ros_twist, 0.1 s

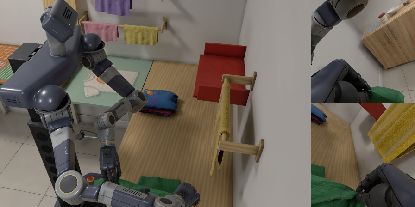R 595 -337 1004, 13 24 -96, 42 87 28, 0, tips 16 43 125, 22 55 126, 3 51 125, -13 47 121, -28 49 109. L 283 -300 1003, 9 -26 -96, -33 91 -27, 0, tips 14 -38 125, 21 -50 126, 2 -48 126, -13 -47 121, -27 -49 109. Base. Camera 591 -945 1982, -13 75 -64, 99 17 0

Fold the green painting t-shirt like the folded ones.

right_twist: {linear: {x: 0.000, y: 0.007, z: 0.094}, angular: {x: 0.00, y: 0.00, z: 0.00}}
right_gripper: {position: 0.000}
right_thumb: {thumb_x: 0.000, thumb_y: 0.000, thumb_z: 0.000}
right_index: {index_x: 0.000, index_y: 0.000, index_z: 0.000}
right_middle: {middle_x: 0.000, middle_y: 0.000, middle_z: 0.000}
right_ring: {ring_x: 0.000, ring_y: 0.000, ring_z: 0.000}
right_little: {little_x: 0.000, little_y: 0.000, little_z: 0.000}
left_twist: {linear: {x: -0.001, y: 0.008, z: 0.099}, angular: {x: 0.00, y: 0.00, z: 0.00}}
left_gripper: {position: 0.000}
left_thumb: {thumb_x: 0.000, thumb_y: 0.000, thumb_z: 0.000}
left_index: {index_x: 0.000, index_y: 0.000, index_z: 0.000}
left_middle: {middle_x: 0.000, middle_y: 0.000, middle_z: 0.000}
left_ring: {ring_x: 0.000, ring_y: 0.000, ring_z: 0.000}
left_little: {little_x: 0.000, little_y: 0.000, little_z: 0.000}
cmd_vel: {linear: {x: 0.000, y: 0.000}, angular: {z: 0.00}}
